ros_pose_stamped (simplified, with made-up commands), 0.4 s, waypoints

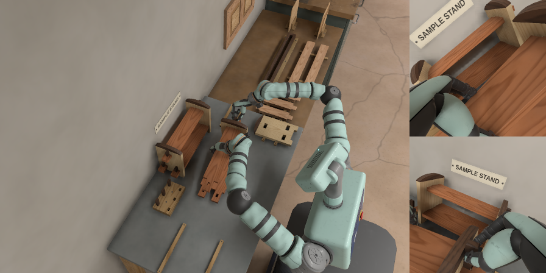R 586 -303 1026, 4 50 -87, 100 1 6, 0, tips 13 29 105, 14 47 106, 5 38 54. L 580 -142 961, -1 -16 -99, -100 -2 1, 67, tips 12 -2 105, 17 -82 106, 4 -80 106. Base. Camera 217 750 2363, 27 -54 -80, -91 -42 -3
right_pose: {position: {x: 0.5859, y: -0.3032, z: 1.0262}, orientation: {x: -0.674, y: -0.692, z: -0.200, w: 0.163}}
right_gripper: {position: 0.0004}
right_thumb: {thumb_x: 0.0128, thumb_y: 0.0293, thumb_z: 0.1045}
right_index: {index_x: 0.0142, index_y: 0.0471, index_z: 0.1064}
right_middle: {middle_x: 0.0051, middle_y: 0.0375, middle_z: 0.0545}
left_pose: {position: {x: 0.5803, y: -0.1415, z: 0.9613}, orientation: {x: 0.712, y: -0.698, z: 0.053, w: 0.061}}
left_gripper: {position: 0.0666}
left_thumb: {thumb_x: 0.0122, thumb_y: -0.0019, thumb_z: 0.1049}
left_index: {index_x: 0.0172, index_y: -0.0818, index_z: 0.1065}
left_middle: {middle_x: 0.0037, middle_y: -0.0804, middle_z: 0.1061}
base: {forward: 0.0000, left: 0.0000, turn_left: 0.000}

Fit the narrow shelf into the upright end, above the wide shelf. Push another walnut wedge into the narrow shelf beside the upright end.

right_pose: {position: {x: 0.5847, y: -0.3051, z: 1.0039}, orientation: {x: -0.676, y: -0.690, z: -0.208, w: 0.156}}
right_gripper: {position: 0.0003}
right_thumb: {thumb_x: 0.0136, thumb_y: 0.0369, thumb_z: 0.1024}
right_index: {index_x: 0.0154, index_y: 0.0376, index_z: 0.1034}
right_middle: {middle_x: 0.0051, middle_y: 0.0376, middle_z: 0.0545}
left_pose: {position: {x: 0.5801, y: -0.1422, z: 0.9621}, orientation: {x: 0.711, y: -0.698, z: 0.053, w: 0.061}}
left_gripper: {position: 0.0512}
left_thumb: {thumb_x: 0.0144, thumb_y: -0.0395, thumb_z: 0.0989}
left_index: {index_x: 0.0168, index_y: -0.0609, index_z: 0.1085}
left_middle: {middle_x: 0.0043, middle_y: -0.0645, middle_z: 0.1054}
base: {forward: 0.0000, left: 0.0001, turn_left: 0.000}
